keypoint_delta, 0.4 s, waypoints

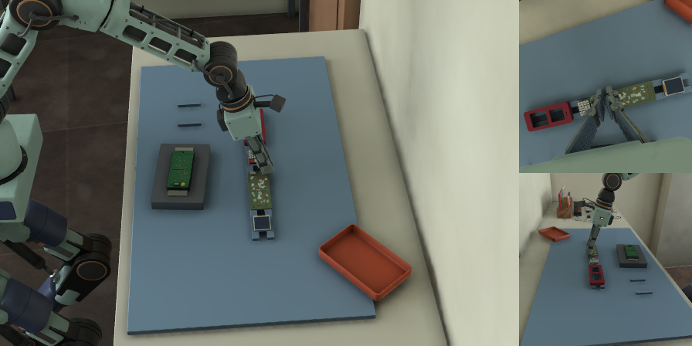R -15 1267 1330, 29 96 2, 6 1 -100, 6. Camera 1319, -2 70 72, 100 2 0

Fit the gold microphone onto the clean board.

R488480503500499506501499497
